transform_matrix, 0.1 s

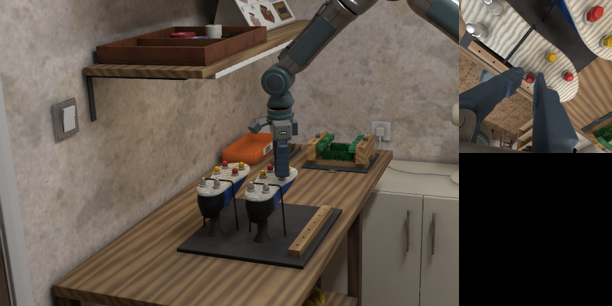R 625 -156 993, 1 -6 -100, 22 -97 6, 23. Camera 476 1542 1557, 16 -94 -29, -99 -15 -5
matrix: 0.976 0.217 0.007 0.625 0.217 -0.974 -0.061 -0.156 -0.006 0.061 -0.998 0.993; gripper: 0.023

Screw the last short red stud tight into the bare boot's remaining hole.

matrix: 0.798 0.602 0.031 0.628 0.603 -0.796 -0.051 -0.155 -0.006 0.060 -0.998 0.999
